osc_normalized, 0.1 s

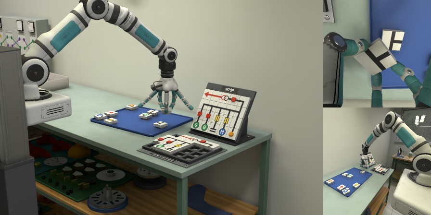R 649 -155 967, 0 3 -100, 73 68 3, 49, tips 0 -34 146, 119 -38 123, 18 26 145, -19 26 146, -113 -37 129. Base. Camera -882 -1652 1574, 68 68 -27, 70 -71 -1

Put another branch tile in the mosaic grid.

[-0.060, -0.134, 0.000, 0.009, -0.006, 0.116, 0.56, 0.000, 0.000, 0.000, 0.000, 0.000, 0.000, 0.000, 0.000, 0.000, 0.000, 0.000, 0.000, 0.000, 0.000, 0.000, 0.000, 0.000, 0.000]
